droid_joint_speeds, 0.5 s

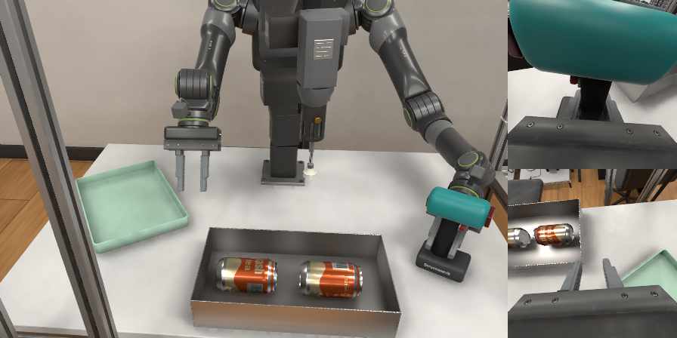R joints 55 11 70 10 -91 9, 759 -213 161, 54 2 -84, 1 -100 -1, 36. L joints 44 25 46 73 -46 -56, 799 296 60, 77 -47 -42, -50 -87 6, 34. Torso joints 666. Camera 1482 -18 657, -85 -8 -53, -8 100 -1

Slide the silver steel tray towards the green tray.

[0.02, 0.00, -0.03, -0.03, -0.02, 0.02, 0.67, 0.00, 0.00, 0.00, 0.02, 0.00, 0.00, 0.31, 0.000]
